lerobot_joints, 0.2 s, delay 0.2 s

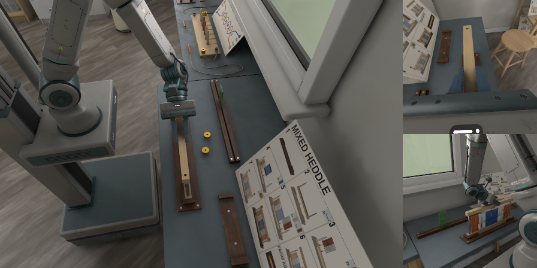R joints -11 25 -18 131 -71 51 -32, 422 -210 161, -4 -82 -57, -100 4 0, 21. Torso joints 430. Camera 409 -678 790, 10 60 -79, 98 -18 -1
{"j1.pos": -11.5, "j2.pos": 25.3, "j3.pos": -17.8, "j4.pos": 131.1, "j5.pos": -71.3, "j6.pos": 51.4, "j7.pos": -31.7, "grip.pos": 19, "t1.pos": 430.1}

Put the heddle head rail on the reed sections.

{"j1.pos": -11.5, "j2.pos": 26.1, "j3.pos": -17.7, "j4.pos": 131.1, "j5.pos": -71.6, "j6.pos": 51.0, "j7.pos": -30.9, "grip.pos": 0, "t1.pos": 430.1}
